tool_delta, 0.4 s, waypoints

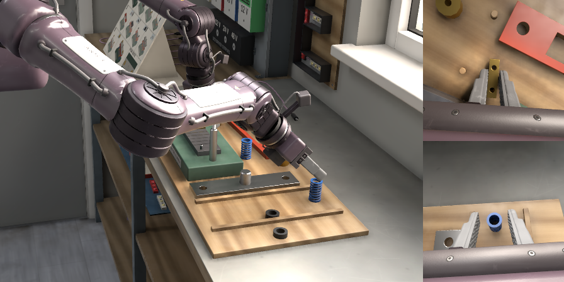R 229 612 1233, 68 70 23, 32 0 -95, 41. L 22 670 1606, 23 95 22, 68 1 -73, 16. Base. Camera 698, 1 41 91, 100 -3 0

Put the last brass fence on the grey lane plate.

R500500500 L502500492500500500484 B500500500
